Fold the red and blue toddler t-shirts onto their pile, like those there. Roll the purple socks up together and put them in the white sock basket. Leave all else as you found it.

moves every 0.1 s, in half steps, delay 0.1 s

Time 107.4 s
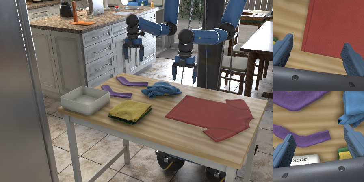C525 R494634657500600500588500452094e553598706 L559642587500600500588500452094e622590635

R500508500e500508500 L500508500e500508500
R500524500e500524500 L500524500e500524500
R500540500e502538501 L500540500e500538500
R500548500e502542501 L500548500e500542500
R500550500e502542501 L500550500e500542500
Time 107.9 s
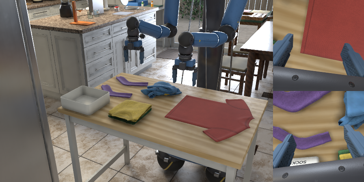C525 R494639657500600500588500452094e553603706 L559647587500600500588500452094e622595635

R500544500e502542501 L500544500e500542500
R500540500e500542500 L500540500e500542500
R500530500e498542499 L500530500e500542500
R500514500e496530498 L500516500e500530500
R500502500
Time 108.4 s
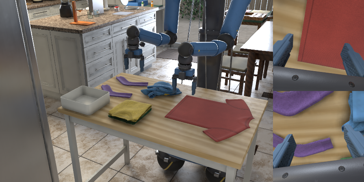C525 R494651657500600500588500452094e553614706 L559659587500600500588500452094e622606635

hold
hold
hold
R538502484500488500495 L545500507500514500496
R575502465500474500491 L588500513500528500492
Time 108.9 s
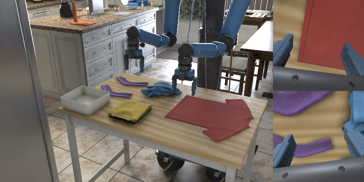C525 R494651657500600500588500452094e553616706 L559659587500600500588500452094e622608635

R588500460500470500500 L604502513500532500500
R585498461500470500486 L602500513500534500488
R580502463500468500500 L595502514500534500500
R575504464498468499492 L588504513501532498495
R573504465499470497500 L585504511501532498500
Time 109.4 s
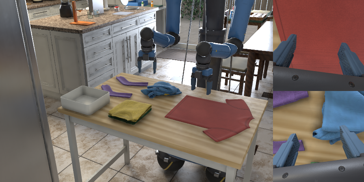C525 R516651647499600501597501478080e558616710 L584659590499600500570501429082e640614646

R572502466501470498495 L583504511500532500496
R569502467500470500500 L578504511498532499500
R568502469498470499496 L577504510499534497496
R566504470499470497500 L572504510501534498500
R561504470501470498495 L566504510500532500496
